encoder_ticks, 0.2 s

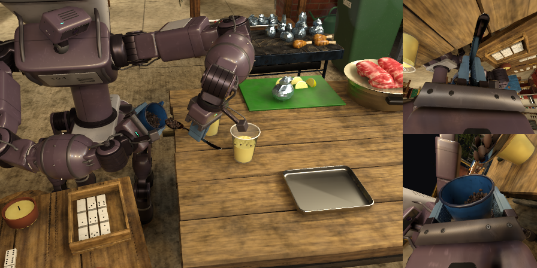R joints 116 14 -60 70 -24 69 -30, 586 286 116, -80 58 12, 26 53 -80, 77. L joints -22 116 72 91 124 -90 71, 703 416 133, -14 -30 -94, 76 -65 9, 8. Torso joints 22. Camera 1495 348 684, -82 8 -57, 11 99 -1
3366,2212,1365,2841,1776,2828,1706,77,1801,3371,2868,3078,3454,1020,2850,8,22

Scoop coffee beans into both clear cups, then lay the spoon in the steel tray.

3366,2212,1366,2841,1776,2828,1707,67,1801,3371,2868,3078,3455,1019,2851,0,22
